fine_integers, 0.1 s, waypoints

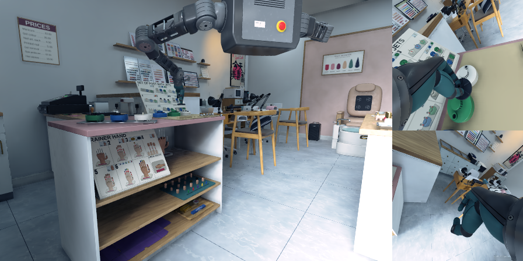R 544 -333 1260, 1 0 -100, 100 -1 1, 11, tips 17 29 107, 17 65 108, 7 44 74, -10 40 66. L 573 264 907, 1 1 -100, -95 32 -1, 4, tips 15 -32 124, 16 -58 126, 6 -44 63, -10 -42 56. Base. Camera -900 531 916, 96 -25 -15, -25 -97 0
54416,-33260,125981,22273,22102,91,1060,1709,2891,10700,1742,6510,10802,656,4393,7387,-988,4020,6588,57324,26394,90712,-18264,25346,60,377,1515,-3202,12443,1582,-5751,12566,640,-4407,6291,-991,-4211,5623,0,0,0

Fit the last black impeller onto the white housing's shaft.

54397,-33260,125954,22271,22095,73,1161,1724,2835,10680,1788,6485,10825,654,4352,7346,-993,4055,6437,54857,28143,90821,-18629,25130,95,0,1596,-4117,12186,1684,-4908,12279,631,-4403,6272,-990,-4216,5618,-2,2,-10
